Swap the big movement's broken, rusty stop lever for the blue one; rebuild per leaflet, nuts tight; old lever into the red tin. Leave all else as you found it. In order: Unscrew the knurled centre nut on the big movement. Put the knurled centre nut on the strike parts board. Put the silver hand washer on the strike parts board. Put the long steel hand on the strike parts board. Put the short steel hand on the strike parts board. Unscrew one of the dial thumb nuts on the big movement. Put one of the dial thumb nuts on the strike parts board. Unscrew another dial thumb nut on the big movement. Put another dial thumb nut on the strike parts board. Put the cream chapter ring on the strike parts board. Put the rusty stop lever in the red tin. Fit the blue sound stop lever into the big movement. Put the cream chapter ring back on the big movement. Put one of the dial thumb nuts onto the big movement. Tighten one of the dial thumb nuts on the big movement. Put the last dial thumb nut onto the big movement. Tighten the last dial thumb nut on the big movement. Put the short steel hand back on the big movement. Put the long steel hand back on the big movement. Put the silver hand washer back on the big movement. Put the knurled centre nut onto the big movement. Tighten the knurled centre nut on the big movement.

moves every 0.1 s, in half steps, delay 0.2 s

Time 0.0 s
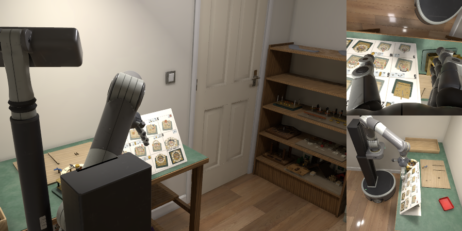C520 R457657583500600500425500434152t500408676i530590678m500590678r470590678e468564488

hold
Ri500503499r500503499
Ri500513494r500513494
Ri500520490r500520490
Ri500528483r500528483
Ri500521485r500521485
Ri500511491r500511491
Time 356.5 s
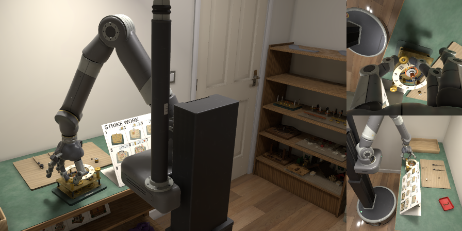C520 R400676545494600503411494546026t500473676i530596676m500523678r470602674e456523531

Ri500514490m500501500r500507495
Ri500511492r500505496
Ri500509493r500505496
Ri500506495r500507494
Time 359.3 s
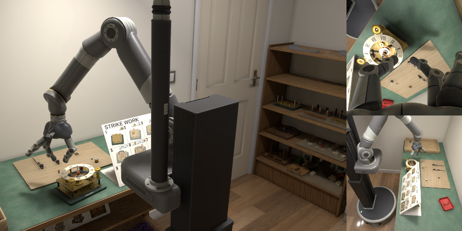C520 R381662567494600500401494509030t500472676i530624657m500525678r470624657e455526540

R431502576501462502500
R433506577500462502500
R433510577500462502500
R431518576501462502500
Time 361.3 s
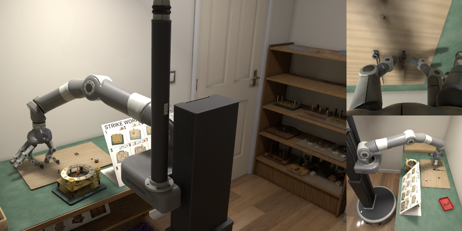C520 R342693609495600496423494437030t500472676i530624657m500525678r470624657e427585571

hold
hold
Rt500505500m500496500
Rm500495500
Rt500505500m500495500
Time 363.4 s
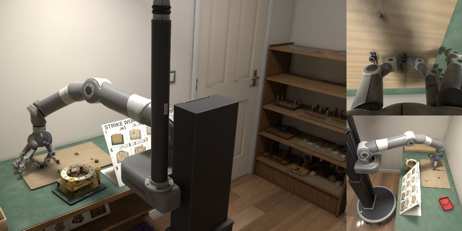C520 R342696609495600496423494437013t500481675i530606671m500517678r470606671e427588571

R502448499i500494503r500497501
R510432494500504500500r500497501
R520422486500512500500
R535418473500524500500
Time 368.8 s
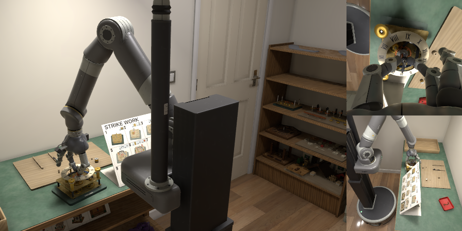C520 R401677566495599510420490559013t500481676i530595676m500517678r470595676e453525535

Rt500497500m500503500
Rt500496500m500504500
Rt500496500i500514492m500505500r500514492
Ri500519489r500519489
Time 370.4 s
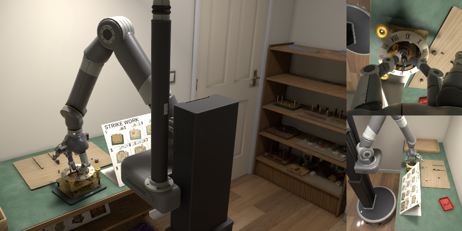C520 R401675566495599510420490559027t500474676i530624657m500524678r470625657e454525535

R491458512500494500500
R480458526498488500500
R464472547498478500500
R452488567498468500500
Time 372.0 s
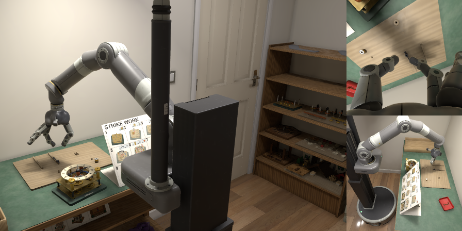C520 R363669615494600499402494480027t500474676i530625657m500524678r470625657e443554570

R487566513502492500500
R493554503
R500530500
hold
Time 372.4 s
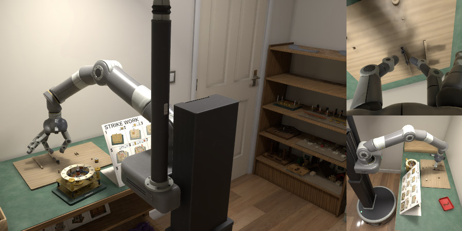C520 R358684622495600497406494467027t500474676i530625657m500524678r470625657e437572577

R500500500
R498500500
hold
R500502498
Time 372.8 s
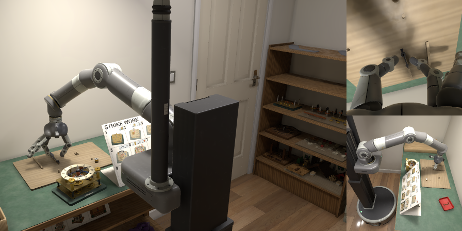C520 R358688622494600498406494467027t500474676i530625657m500524678r470625657e436574577

R502516499
R502530499
R500536498
R500532500502498500500
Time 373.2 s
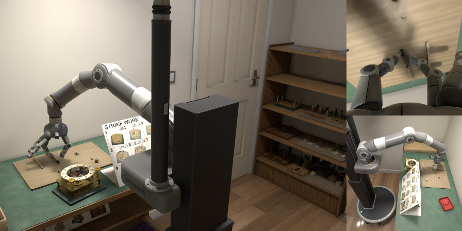C520 R358689622494600498406494467027t500474676i530625657m500524678r470625657e436574577

R500518500
hold
hold
hold
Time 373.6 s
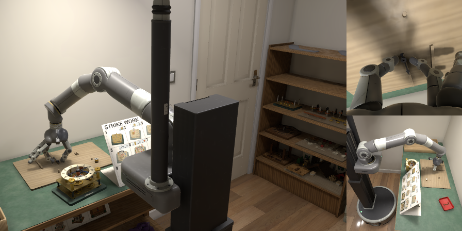C520 R358696622494600498406494466027t500474676i530625657m500524678r470625657e435578578

Rt500505500m500495500
hold
Rt500505500m500494500
Rt500505500m500494500
Rt500505500m500494500
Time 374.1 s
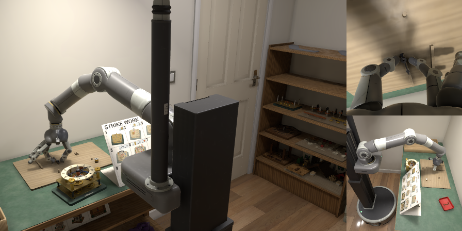C520 R358696622494600499406494466021t500477676i530625657m500521678r470625657e435578578

Rt500505500m500494500
Rt500501499m500497499
Rt500504498i500497503m500493497r500497503
Rt500507497i500493506m500489495r500493506
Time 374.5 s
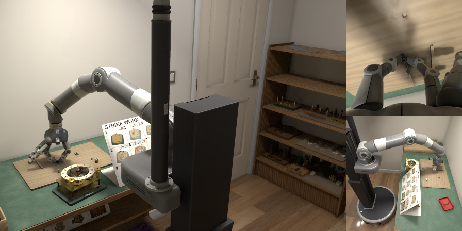C520 R358696622494600499406494466012t500481676i530625657m500516679r470625657e435578578

Ri500493506r500493506
Ri500492506m500489496r500492506
Ri500492506r500492506
Ri500492506r500492506
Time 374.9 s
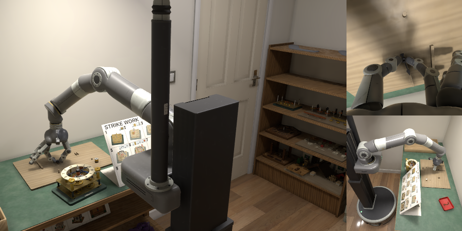C520 R358696622494600499406494466010t500481676i530619662m500515678r470619662e435578578

Rt500507497i500492505m500490496r500492505
Ri500492505r500492505
R500494500i500492505r500492505
R500486500t500507498i500492505r500492505
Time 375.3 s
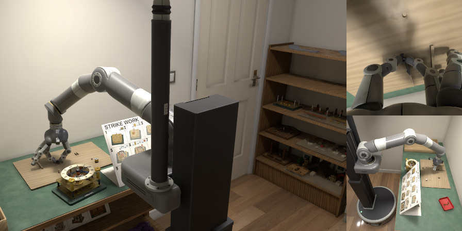C520 R358696622494600499406494466010t500481676i530610668m500515678r470610668e435578578

R502472500
R502456499
R503440495
R509428490
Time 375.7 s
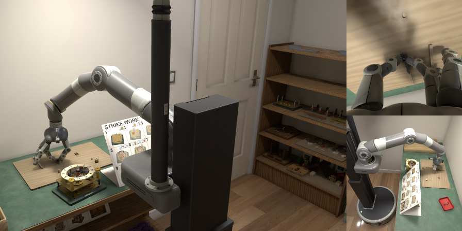C520 R358693622494600499406494466010t500482676i530600674m500515678r470601674e436576577

R518420477498498500500
R532420460498496500500
R544428444500494500500
R553444432500494500500
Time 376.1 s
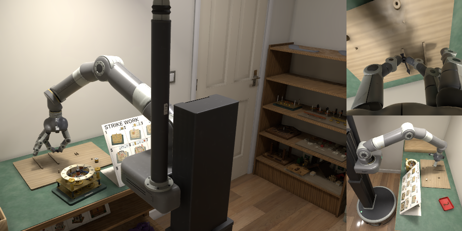C520 R360678619494600498406493466010t500482676i530599675m500515678r470600675e440563575

R559462423499492498500
R564478420499492498500
R564488418500492498500
R564494416499492498500
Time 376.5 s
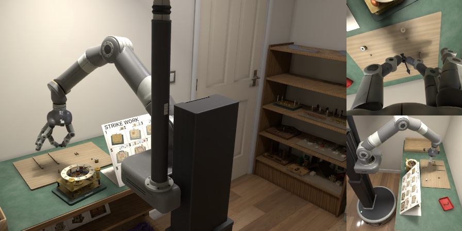C520 R371665605493600498408493461010t500482676i530599675m500515678r470600675e450543567

R564498416499492498500
R564502416499492498500
R562500418498492500500
R556500425500492500500
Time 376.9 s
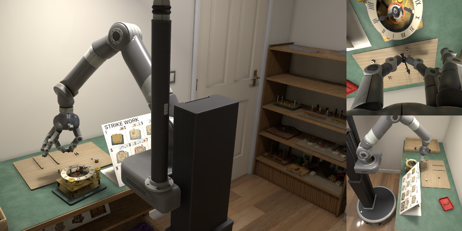C520 R385663587493600499411494455010t500482676i530599675m500515678r470600675e459530558

R549506439500494498500
R537514453499496498500
R523514470498496500500
R509508486498498500500
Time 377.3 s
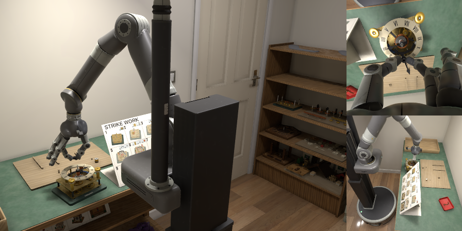C520 R398664570493600499413494450010t500482676i530599675m500515678r470600675e466523549

hold
hold
hold
R501508502503502503500
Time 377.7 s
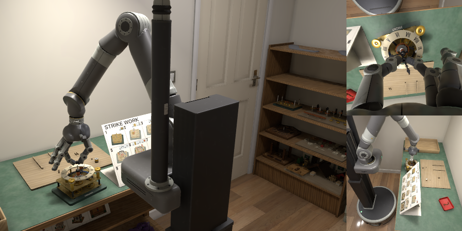C520 R401666566494600498414493449010t500482676i530599675m500515678r470600675e467522548

R504518501507502506500
R502518499
R500512500
R500506502
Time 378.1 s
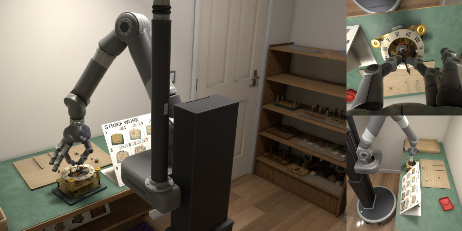C520 R401668566492600500414493450010t500482676i530599675m500515678r470600675e466522548

hold
hold
hold
R500508500
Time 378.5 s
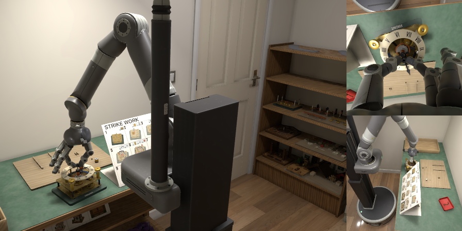C520 R401670566491600501414493450010t500482676i530599675m500515678r470600675e465523548

R500516500
R500518500
R500516500
hold
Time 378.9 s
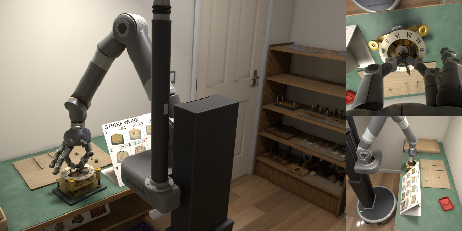C520 R401671566492600501414493450010t500482676i530599675m500515678r470600675e464524549

hold
R500500500
hold
Rt500505498m500492497
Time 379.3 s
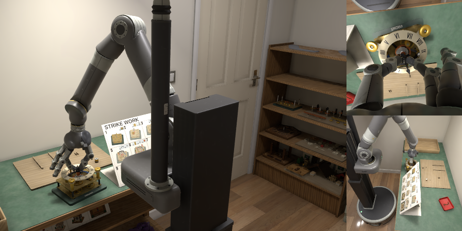C520 R401673566491600501414493450010t500482676i530599675m500515678r470600675e463525550

Rt500502499m500497499
Rt500499500m500501500
Rt500498500m500502500
Rt500497500m500503500
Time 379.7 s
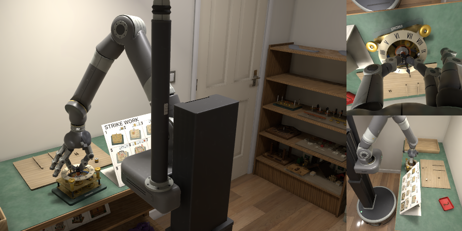C520 R401674566491600501414493450012t500481676i530599675m500516678r470600675e463525550

Rt500496500m500504500
Rt500495500i500512493m500506500r500512493
Ri500515491r500515491
Rt500498500i500514491r500514491
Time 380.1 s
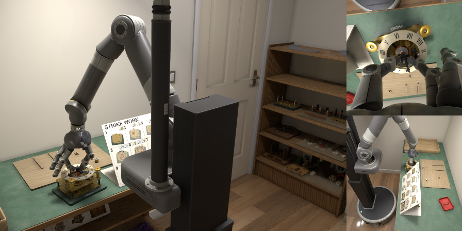C520 R401674566491600501414493450018t500478676i530600675m500519678r470600675e463525550

Ri500510493r500509493
Ri500506495r500506495
Ri500505496r500505496
Ri500507494r500506495
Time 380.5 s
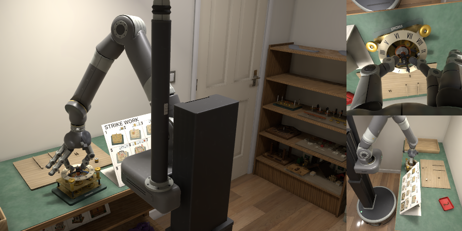C520 R401673566491600501414493450025t500475676i530616664m500523678r470615665e463525550

Ri500506495
Rr500505496
R500498500t500497500i500502498m500503500r500505496
R500488500r500505496
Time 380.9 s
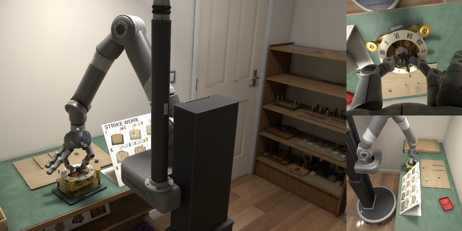C520 R401673566491600501414493450025t500475676i530623658m500523678r470619662e463525550

R502476500r500503497
R502464500
R499458504500502500500
R496464526500506500500e517488490
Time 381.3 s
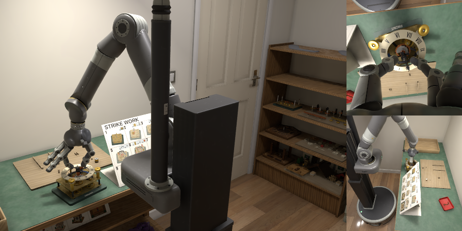C520 R401670566491600501414493450030t500472676i530624657m500526678r470623658e465523549

R494474552498512500500
R491488576498516500500
R489498594498520500500
R489502602499524498500
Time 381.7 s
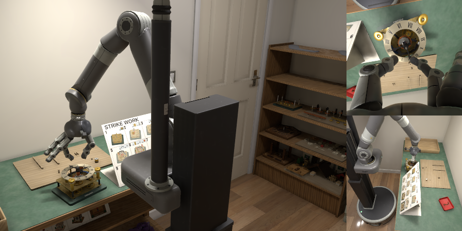C520 R400663574491600501411493455031t500472676i530625657m500526678r470624657e468521547

R490500604499526498500
R498500606498526500500
R506500606500530500500
R519500603500534500500
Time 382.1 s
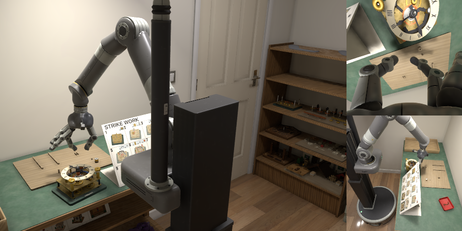C520 R398663597493600501404493472031t500472676i530625657m500526678r470624657e465526557

R527504597498534500500
R534528586498532500500
R533556571498528500500
R523574544500518502500
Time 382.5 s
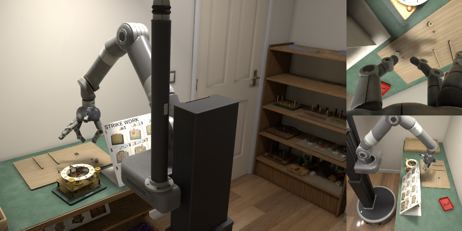C520 R402664619494600501400494498031t500472676i530625657m500526678r470624657e465532566

R511582523501510502500
R504574507502504500500
R502560500
R500534498
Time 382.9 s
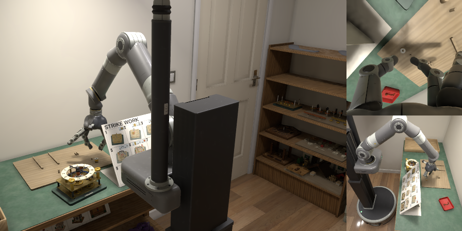C520 R407680628494600500401494511031t500472676i530625657m500526678r470624657e462542576

hold
hold
hold
hold
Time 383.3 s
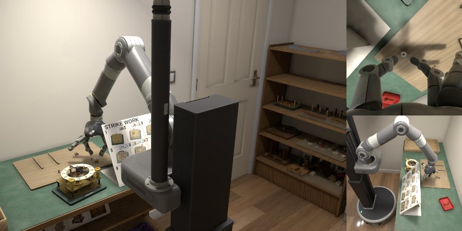C520 R407686628494600501401494510031t500472676i530625657m500526678r470624657e459546578

R499516498
R499532498
R499538498
R500532498
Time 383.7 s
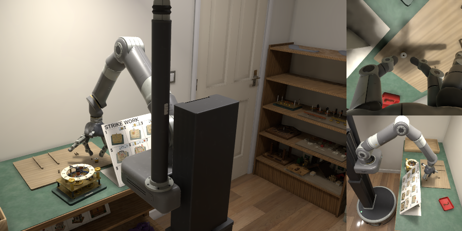C520 R407689627494600501401494510031t500472676i530625657m500526678r470624657e459547579

R500518500
hold
hold
hold
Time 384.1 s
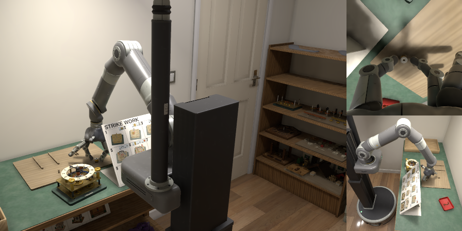C520 R407694627494600501401494510031t500472676i530625657m500526678r470624657e457551581

Rt500505500m500495500
Rt500506500m500494500
Rt500506500m500494500
Rt500506500m500494500
Rt500506500m500494500
Rt500503500m500494500
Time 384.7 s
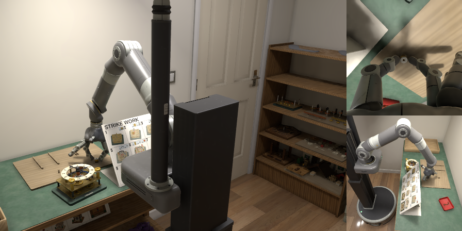C520 R407694627494600501401493510021t500477676i530625657m500521679r470624657e457551581

Rt500503499i500499501m500495498r500499501
Rt500505497i500494505m500491495r500493506
Rt500506497i500493506m500490495
Rt500508497i500492506m500489496r500492506
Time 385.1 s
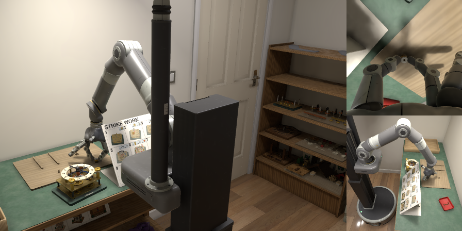C520 R407694627493600501401493510016t500479677i530625657m500518679r470624657e457551581

Ri500492506m500490497r500492506
Ri500492506r500492506
Rt500507498i500492505r500492505
R500498500i500492505r500492505
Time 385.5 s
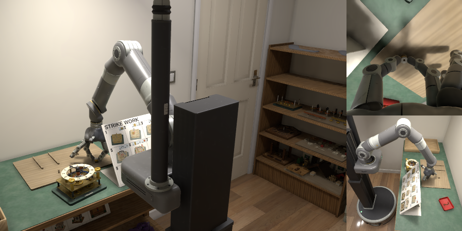C520 R407694627494600501401493510014t500480676i530616664m500518678r470615665e457551581

R500490500i500492505r500492505
R500480500i500492505r500492505
R500464498i500492505r500492504
R500450498
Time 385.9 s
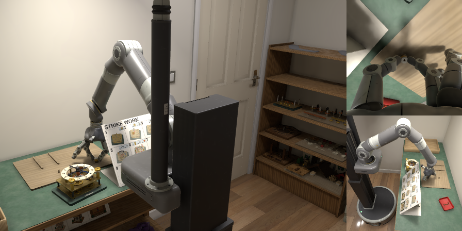C520 R407693627494600501401493510014t500480676i530605671m500518678r470604672e458549580

R499436498
R497424493500496500500i500499500r500497501
R491414484500488500500
R484414470498480500500
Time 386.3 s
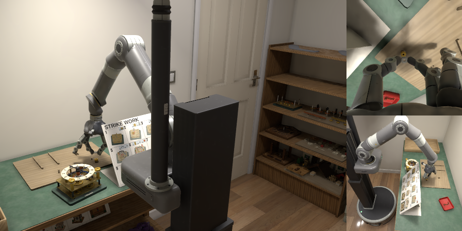C520 R407683627493600501401493510014t500480676i530598675m500518678r470597675e460544577

R473434447499466498500i500498501
R464460424499454498500
R465484410500448498500
R475496402500450500500
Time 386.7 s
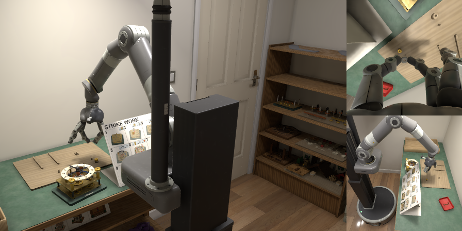C520 R403665620493600500400493494014t500480676i530598675m500518678r470595676e465534569

R488500399498454500500
R499500399498458500500
R505500399500462500500
R509500399500464500500
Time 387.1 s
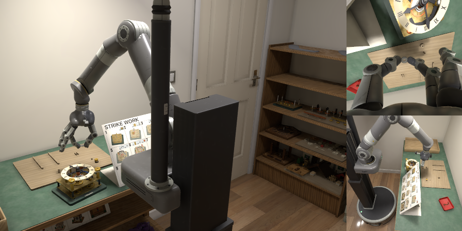C520 R398663599494600498410494457014t500480676i530596676m500518678r470595676e466529562

R511500406498468500500
R511504416498472500500
R507516436498478500500
R504524456498486500500
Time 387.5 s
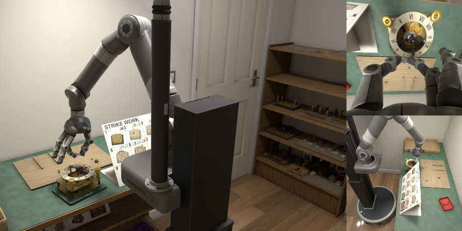C520 R399663577495600496425494434014t500480676i530596676m500518678r470595676e468524555

R503516478
R501506494500498500500
hold
hold
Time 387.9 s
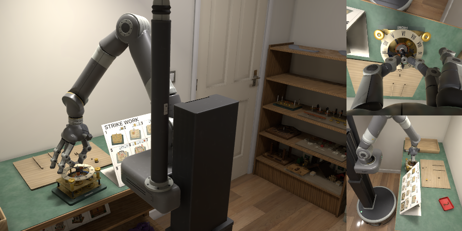C520 R400667566496600495434493425014t500480676i530596676m500518678r470595676e467524553

hold
hold
R503508503
R505516503
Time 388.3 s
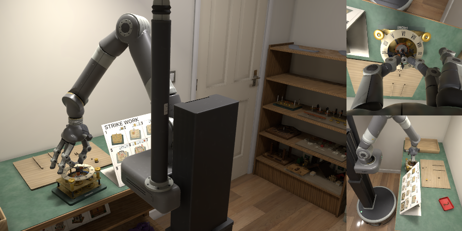C520 R400667566496600495434494425014t500480676i530596676m500518678r470595676e467524553

R503514503
hold
hold
hold
